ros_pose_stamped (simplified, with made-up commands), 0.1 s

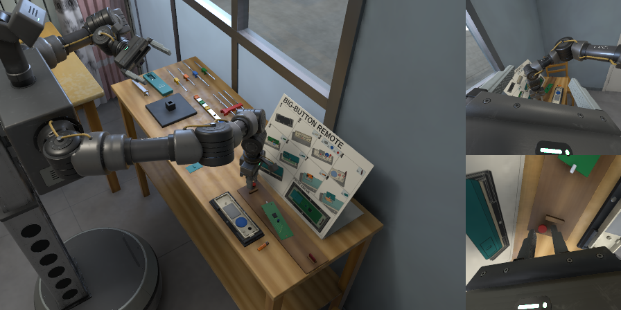R 600 -356 24, 0 0 -100, -87 -49 0, 30. L 403 -104 444, 33 -94 -7, -87 -28 -40, 110. Base. Camera 10 -1120 1133, 39 59 -71, 83 -56 0
right_pose: {position: {x: 0.6004, y: -0.3561, z: 0.0242}, orientation: {x: 0.863, y: -0.506, z: -0.001, w: 0.000}}
right_gripper: {position: 0.0299}
left_pose: {position: {x: 0.4032, y: -0.1038, z: 0.4437}, orientation: {x: 0.499, y: -0.535, z: 0.626, w: 0.272}}
left_gripper: {position: 0.1100}
base: {forward: 0.0000, left: 0.0000, turn_left: 0.000}

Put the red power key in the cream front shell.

right_pose: {position: {x: 0.6005, y: -0.3563, z: 0.0249}, orientation: {x: 0.863, y: -0.506, z: -0.001, w: 0.000}}
right_gripper: {position: 0.0139}
left_pose: {position: {x: 0.4031, y: -0.1040, z: 0.4436}, orientation: {x: 0.499, y: -0.535, z: 0.626, w: 0.272}}
